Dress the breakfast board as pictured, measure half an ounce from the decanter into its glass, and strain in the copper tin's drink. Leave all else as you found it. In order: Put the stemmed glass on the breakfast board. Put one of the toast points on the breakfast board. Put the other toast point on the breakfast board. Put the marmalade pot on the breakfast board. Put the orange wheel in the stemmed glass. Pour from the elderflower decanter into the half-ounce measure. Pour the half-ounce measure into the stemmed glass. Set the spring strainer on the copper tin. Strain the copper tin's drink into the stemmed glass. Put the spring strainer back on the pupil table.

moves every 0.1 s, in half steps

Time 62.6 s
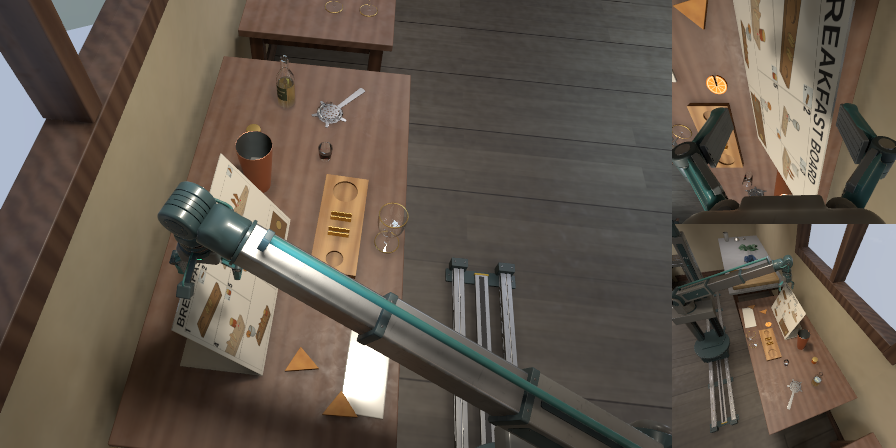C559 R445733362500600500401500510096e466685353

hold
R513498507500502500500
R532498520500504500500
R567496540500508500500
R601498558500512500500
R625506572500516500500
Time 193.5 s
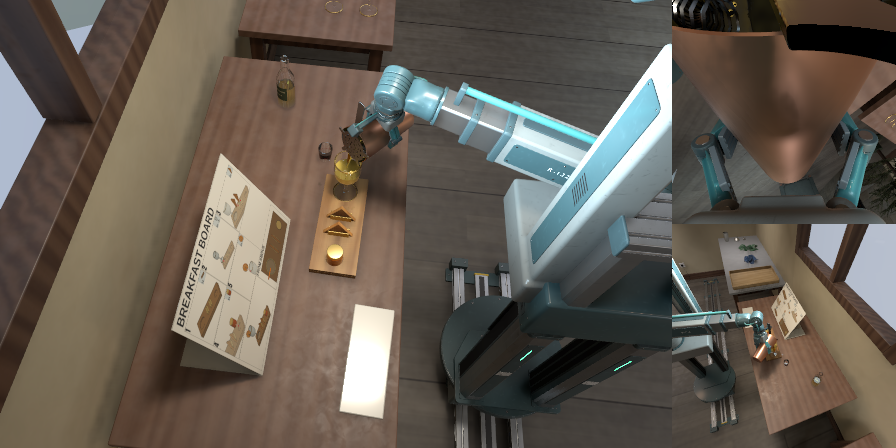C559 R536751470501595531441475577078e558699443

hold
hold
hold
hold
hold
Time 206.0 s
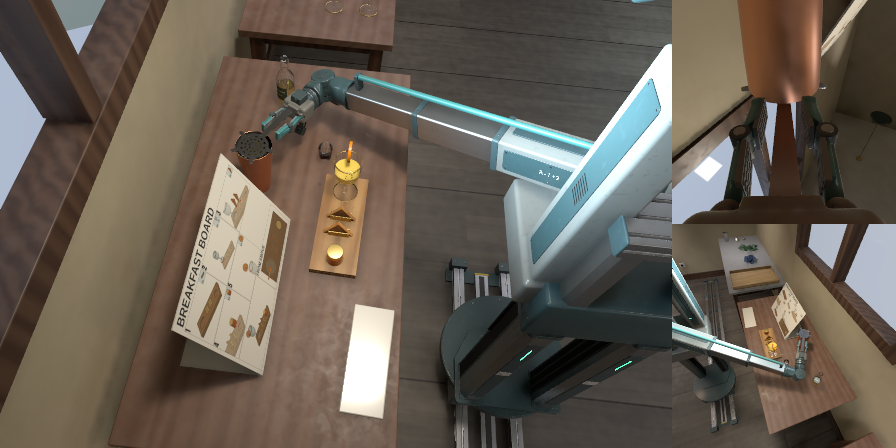C559 R467762478442490419581500442034e519761510

hold
hold
hold
hold
hold
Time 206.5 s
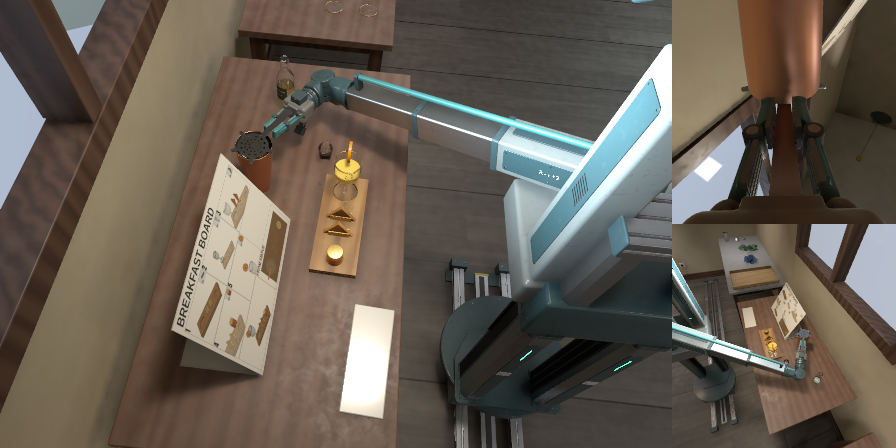C559 R466762478442490419581500442016e519761510

hold
R500486500
R503470505499500498500
R514456520494500488500
R527450541487500476500
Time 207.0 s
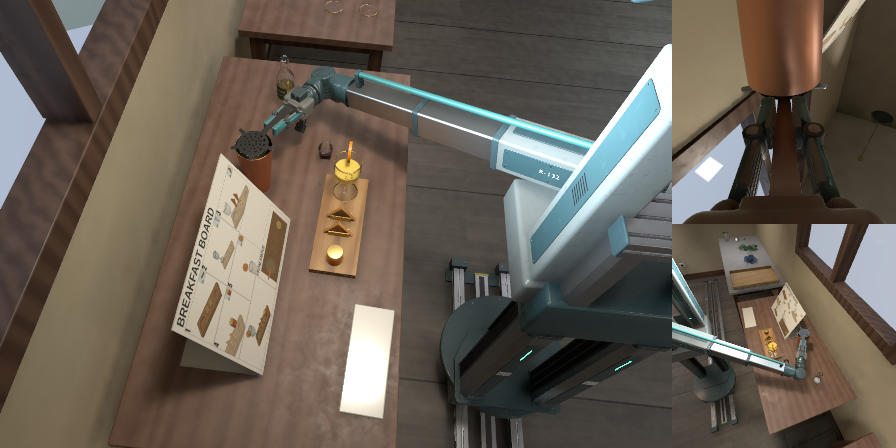C559 R467758479442490419581499442016e519758510

R546456568478500462500
R558468587471500448500
R558484585465502440500
R552500576461504438500
R543512561459506437500
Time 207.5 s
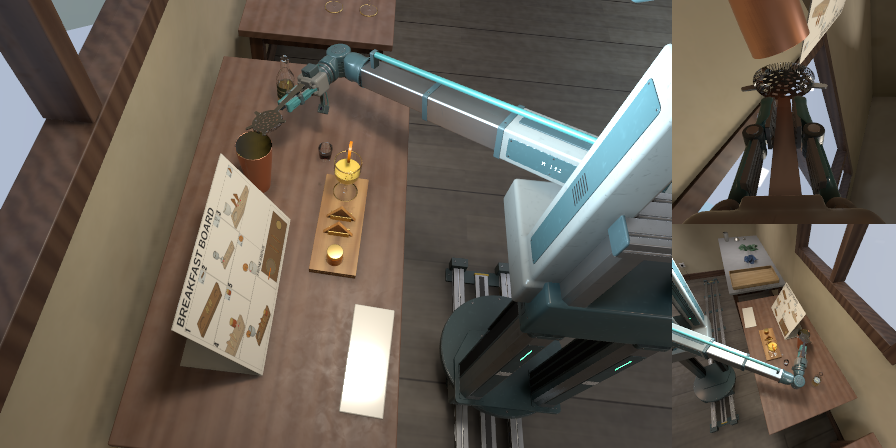C559 R476753493439495421574463445016e529751522

R537518552459506437500
R535522545459508437500
R531524542459508437500
R532526540459508437500
R531526542459508437500
